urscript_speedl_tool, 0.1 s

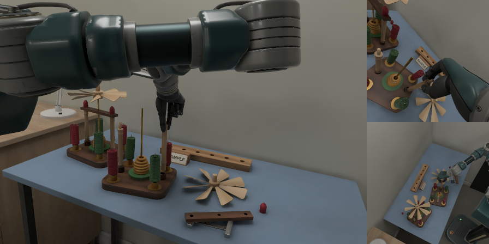R -44 244 785, 0 100 0, 16 0 99, 8, tips 15 33 124, 23 55 126, 6 57 125, -10 43 55, -22 42 51. Base. Camera 1248, 2 28 96, 100 -6 0

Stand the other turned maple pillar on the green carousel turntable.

speedl(in_tool([0.002, -0.006, 0.017, 0.00, 0.00, 0.00]), a=5)
rq_move(255)
set_thumb([0.000, 0.000, 0.000])
set_index([0.000, 0.000, 0.000])
set_middle([0.000, 0.000, 0.000])
set_ring([0.000, 0.000, 0.000])
set_little([0.000, 0.000, 0.000])
set_base([0.000, 0.000, 0.00])
